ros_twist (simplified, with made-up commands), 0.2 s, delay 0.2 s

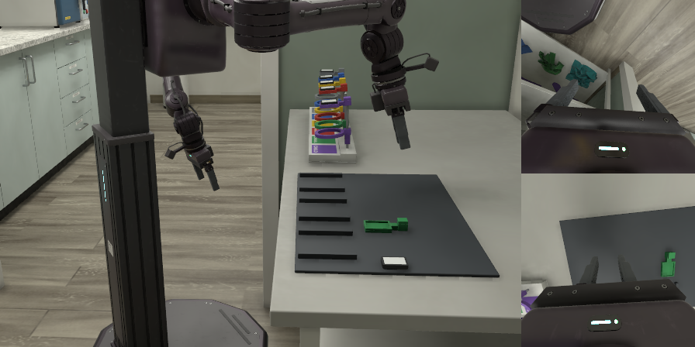R 348 -501 949, 22 -14 -97, -54 -84 0, 36. L 220 269 638, 30 0 -96, 0 100 0, 110. Base. Camera -487 -1441 1305, 44 84 -33, 88 -47 -1

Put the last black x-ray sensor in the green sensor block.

right_twist: {linear: {x: -0.170, y: -0.164, z: -0.050}, angular: {x: 0.14, y: 0.21, z: 0.00}}
right_gripper: {position: 0.036}
left_twist: {linear: {x: 0.000, y: 0.000, z: 0.000}, angular: {x: 0.00, y: 0.00, z: 0.00}}
left_gripper: {position: 0.110}
cmd_vel: {linear: {x: 0.000, y: 0.000}, angular: {z: 0.00}}
